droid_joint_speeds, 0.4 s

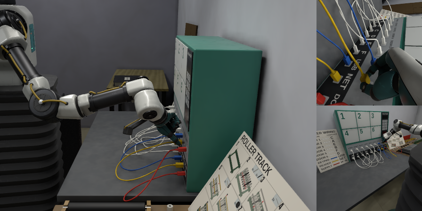R joints 29 35 76 73 -74 -109, 587 -386 962, 65 -5 -76, 7 100 -1, 4, tips 17 34 124, 16 61 126, 6 44 65, -10 42 58, -21 41 53. Torso joints 432. Base. Camera 311 -1362 1386, 20 94 -28, 98 -20 2

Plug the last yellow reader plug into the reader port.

[0.05, -0.02, -0.06, -0.03, -0.04, -0.08, 1.00, 0.009, 0.060, -0.033, 0.012, -0.059, -0.036, 0.003, 0.000, 0.000, 0.000, 0.000, 0.000, 0.000, 0.000, 0.000, 0.000, 0.000, 0.000, 0.000]
